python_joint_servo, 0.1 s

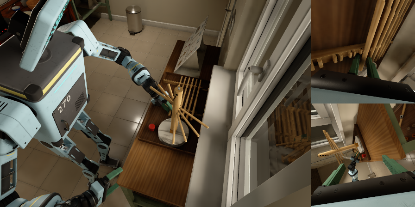R joints 4 41 5 116 -83 60 31, 404 -249 958, 42 83 -37, -17 -33 -93, 110. L joints 36 46 -44 106 23 -49 135, 530 250 854, 70 -20 -68, 69 -2 72, 21. Torso joints 495. Base. Camera 642 -460 1815, -17 60 -78, 96 27 -1
right.servo_j([0.077, 0.715, 0.080, 2.016, -1.448, 1.044, 0.546])
right.gripper.move(0.110)
left.servo_j([0.621, 0.802, -0.766, 1.846, 0.405, -0.849, 2.353])
left.gripper.move(0.021)
torso.move(0.495)
base.move(0.000, 0.000, 0.000)

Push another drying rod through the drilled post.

left.gripper.move(0.000)
